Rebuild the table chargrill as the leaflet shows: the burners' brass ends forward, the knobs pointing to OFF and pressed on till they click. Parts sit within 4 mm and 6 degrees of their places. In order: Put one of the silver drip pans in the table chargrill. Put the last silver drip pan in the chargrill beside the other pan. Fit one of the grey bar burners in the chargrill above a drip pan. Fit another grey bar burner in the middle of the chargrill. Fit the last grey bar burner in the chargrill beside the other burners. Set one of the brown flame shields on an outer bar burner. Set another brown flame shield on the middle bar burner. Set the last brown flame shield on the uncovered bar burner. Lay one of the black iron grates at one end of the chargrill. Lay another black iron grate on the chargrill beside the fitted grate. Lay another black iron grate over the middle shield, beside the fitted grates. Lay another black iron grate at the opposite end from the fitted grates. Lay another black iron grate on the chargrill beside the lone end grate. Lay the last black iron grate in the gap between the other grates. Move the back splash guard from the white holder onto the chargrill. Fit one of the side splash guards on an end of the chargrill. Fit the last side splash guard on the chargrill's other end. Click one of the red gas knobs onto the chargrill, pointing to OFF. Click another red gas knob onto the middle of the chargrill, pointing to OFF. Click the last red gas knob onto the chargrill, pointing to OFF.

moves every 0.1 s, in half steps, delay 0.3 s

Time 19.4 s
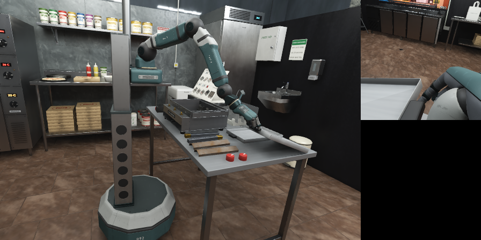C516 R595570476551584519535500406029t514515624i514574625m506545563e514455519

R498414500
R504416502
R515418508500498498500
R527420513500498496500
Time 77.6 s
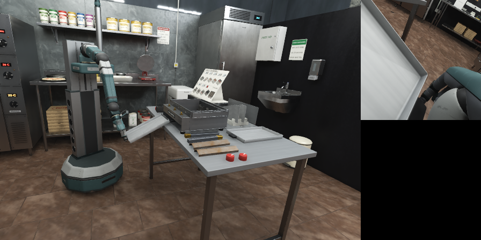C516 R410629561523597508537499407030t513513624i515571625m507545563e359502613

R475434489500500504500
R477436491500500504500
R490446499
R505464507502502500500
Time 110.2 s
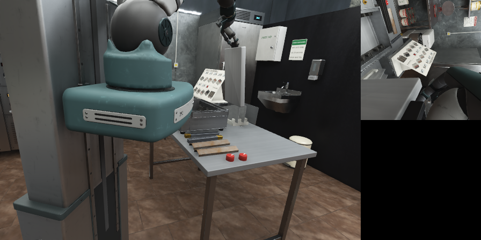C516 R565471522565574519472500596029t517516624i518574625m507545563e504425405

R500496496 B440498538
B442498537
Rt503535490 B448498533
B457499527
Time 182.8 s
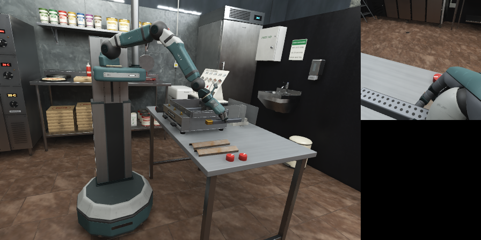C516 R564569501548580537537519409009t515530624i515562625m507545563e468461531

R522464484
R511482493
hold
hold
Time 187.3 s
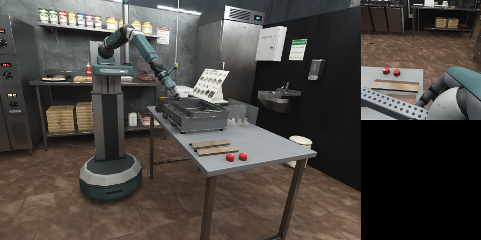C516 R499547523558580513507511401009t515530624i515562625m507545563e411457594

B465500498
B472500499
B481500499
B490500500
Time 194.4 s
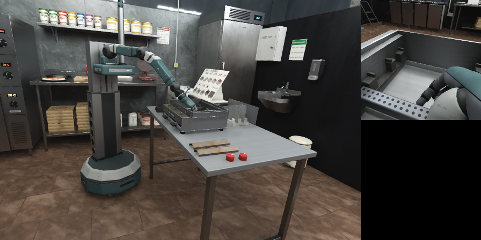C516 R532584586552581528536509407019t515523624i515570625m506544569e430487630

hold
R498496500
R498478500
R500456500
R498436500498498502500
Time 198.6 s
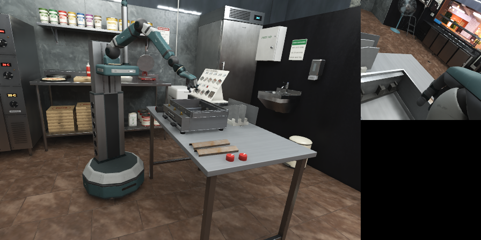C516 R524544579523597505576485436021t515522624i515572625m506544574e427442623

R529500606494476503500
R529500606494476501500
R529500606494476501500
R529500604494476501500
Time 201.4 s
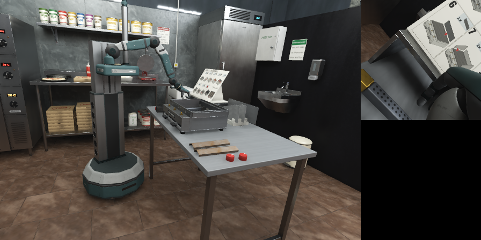C516 R519587707521598494589483542021t515522624i515572625m506544574e442463682

R480490502504502500500
R457480503506504501500
R443470504508504501500
R437468505508504503500
R447476504508504503500
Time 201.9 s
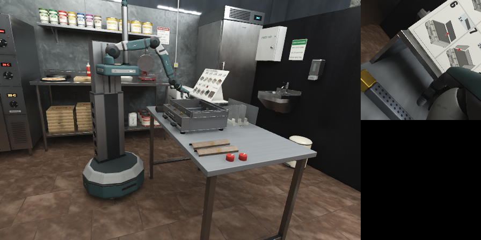C516 R517587708521598495589483542021t515522624i515572625m506544574e442462682

R461482504506502503500
R480490502
hold
hold
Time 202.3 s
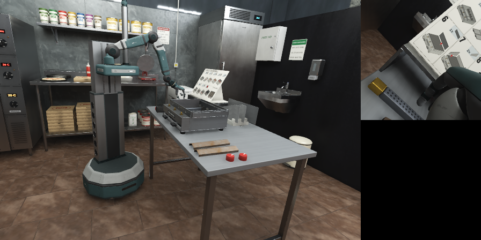C516 R505580709520598501591481538021t515522624i515572625m506544574e438453683

hold
B496500495
B485500482
B469501465
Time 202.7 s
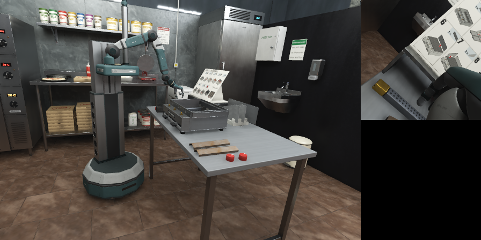C516 R503579709519598501591482537021t515522624i515572625m506544574e437451683

R496498502 B455502450
R496498500500502500500 B447503441
B446503439
R502500498500500500500 B450503444
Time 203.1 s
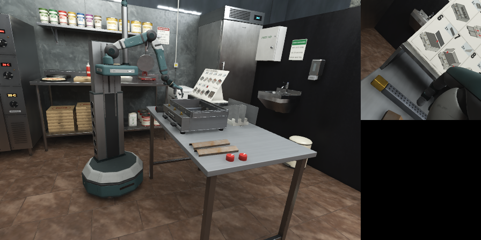C516 R501580705519598501593482532021t515522624i515572625m506544574e433451684

B459502454
B473501471
R502502498 B490500487
R502502498 B509500485
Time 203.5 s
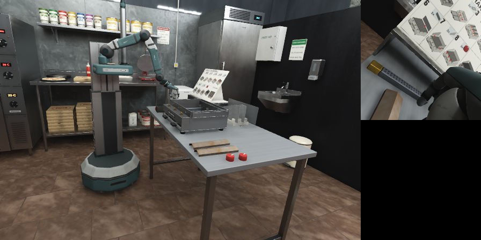C516 R490579696519598497597482515021t515522624i515572625m506544574e421451687

B526500470
B538499452
R501500494 B543498443
B540498446
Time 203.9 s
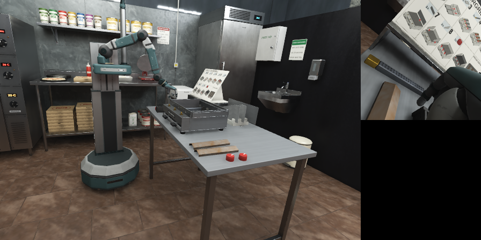C516 R488579692519598496598482509021t515522624i515572625m506544574e418451687

B529499462
B515500483
R499498508 B508500502
B511500518
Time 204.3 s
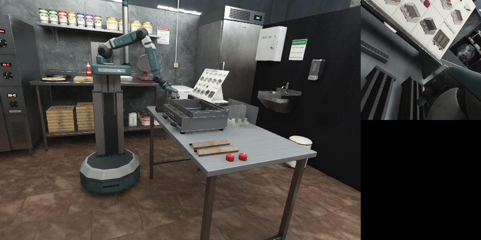C516 R492579653518598493598482494021t515522624i515572625m506544574e421451659

B520500531
R500502496 B529501541
B537501551
B544502560
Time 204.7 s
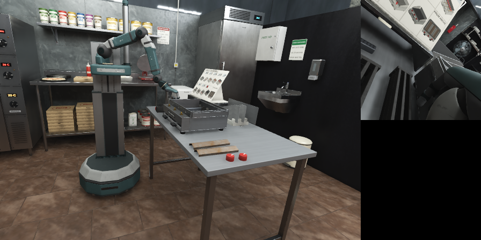C516 R493579647518598493598482493021t515522624i515572625m506544574e423451652

R500500500 B549503568
B553503574
R502500502500500500500 B555504575
B556504577
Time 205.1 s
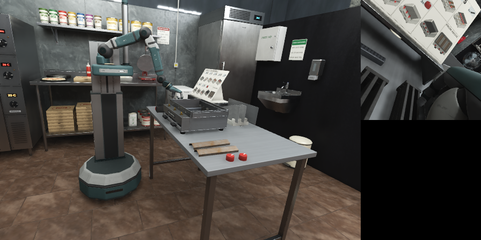C516 R501579655519598496598482508021t515522624i515572625m506544574e431451650

B555504575
B553504572
R498500500 B550503568
B544503560
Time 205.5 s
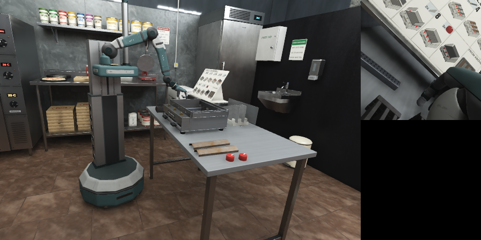C516 R511579670519598500594482530021t515522624i515572625m506544574e444451650

B538502551
B531502541
R500500500 B522501530
R500500498 B513501517
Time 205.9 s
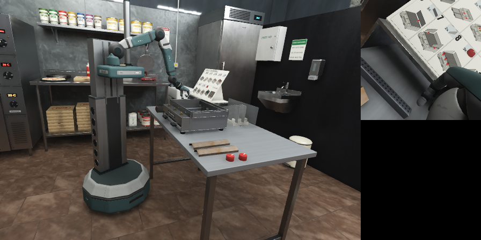C516 R517579685518598504586482549021t515522624i515572625m506544574e455451651

R500498498
hold
hold
hold
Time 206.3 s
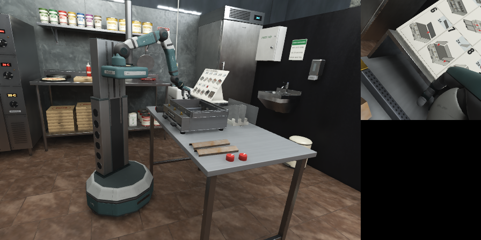C516 R519580692518598506581482556021t515522624i515572625m506544574e461451653

hold
R503500512504504502500 B500500500
R505502529510506505500
R507504543513510509500
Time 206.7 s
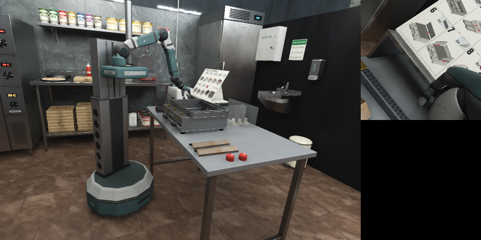C516 R519579692518598506581482556021t515522624i515572625m506544574e461451652

R508508551517512512500
R507518549517512510500
R505526543513508507500
R503530526508506505500
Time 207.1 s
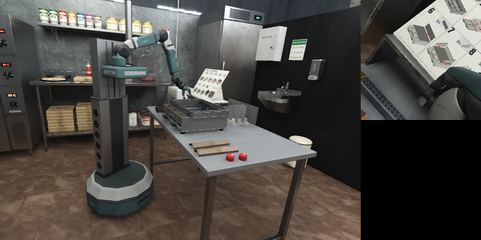C516 R520580698514598511584482552021t515522624i515572625m506544574e461453654

R501528510
R500516502
hold
hold
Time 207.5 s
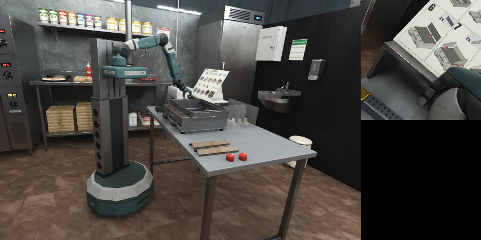C516 R521585707509598519588483544021t515522624i515572625m506544574e461460658

R508518503
R515536506
R515548506
R511550505
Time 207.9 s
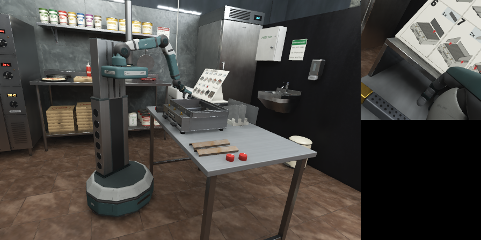C516 R521587707509598520588483544021t515522624i515572625m506544574e462462659

R508544503
R504532500
R500518498
hold
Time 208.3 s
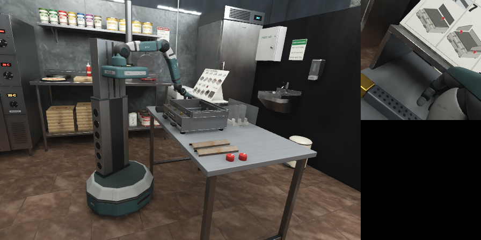C516 R524596708509598519588483544021t515522624i515572625m506544574e464471660

hold
Rt500504500i500496500
hold
Ri500496500
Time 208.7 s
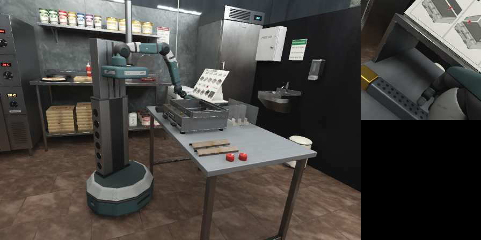C516 R525601708509598520588483544020t515522624i515572625m506544574e465476660

Rt500503500i500496500
Ri500496500
Rt500503500i500496500
Rt500498500i500496500
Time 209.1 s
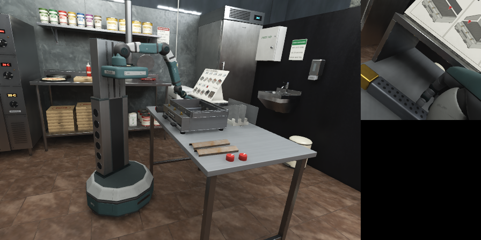C516 R525601708509598519588483544015t515526624i515569625m506544574e465476660

Ri500496500
Rt500504499i500496499
Rt501516496i502486495m500500497
Rt502526492i504477490
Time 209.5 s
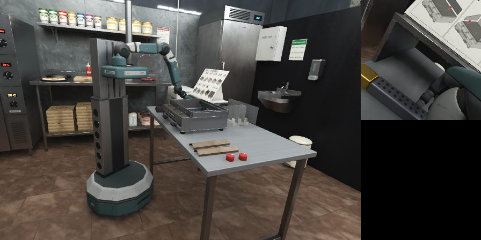C516 R525601708509598520588483544013t515526624i515564625m506544574e465476660

Rt503528490i505474488m500500497
Ri505474489m500500497
Rt503528490m500500497
Rm500500497
Rm500500497
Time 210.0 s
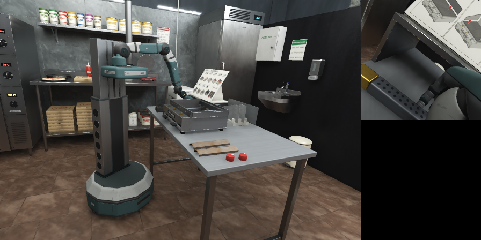C516 R525601708509598519588483544009t515529624i515562624m506544572e465476660

hold
Rm500500497
hold
R500496500m500500497
R500480500
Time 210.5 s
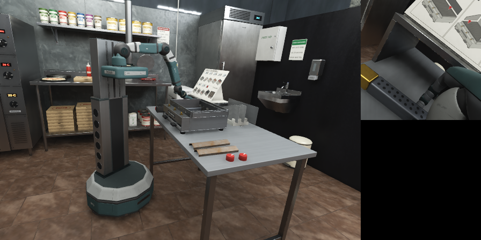C516 R525601708509598519588483544009t515529624i515562625m507544567e465476660

R498462500
R490446497m500501499
R483436492
R485424494
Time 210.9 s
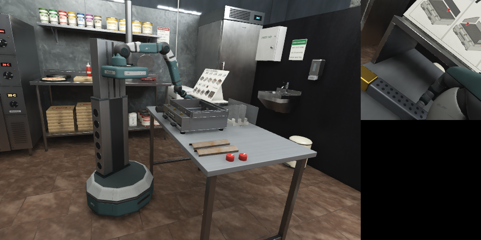C516 R525598708509598519588483544009t515529624i515562625m507544564e464474660

R490414497
R502404498
R514396500500502500500
R524392499500504500500
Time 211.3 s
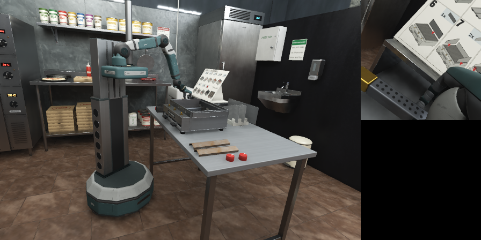C516 R522584707509598520588483544009t515529624i515562625m507545563e462461659

R532394498
R535396496500504500500
R537394496500504500500
R536394498500504500500
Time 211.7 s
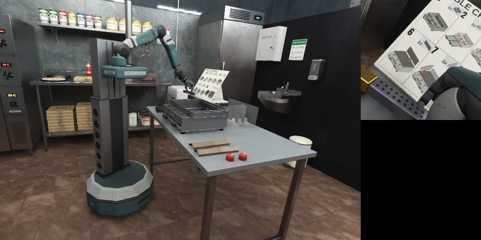C516 R526562707510598520589482542009t515529624i515562625m507545563e457445654

R536396498
R533404496500502500500
R529416495500502500500
R522434498500502500500
